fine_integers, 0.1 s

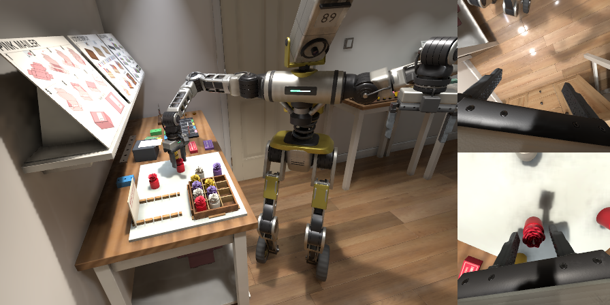R 275 -497 60, 0 0 -100, 99 -15 0, 54. L 330 331 303, 0 0 -100, 0 100 0, 110. Base. Camera 1065 116 597, -81 -37 -46, -38 92 -7
27465,-49668,5951,-23816,-20466,-18,5427,32961,33143,30329,-19,31414,2,11000,0,0,0

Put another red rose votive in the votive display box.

27542,-49611,5389,-23826,-20465,-21,5427,32958,33144,30330,-19,31413,2,11000,-3,0,0
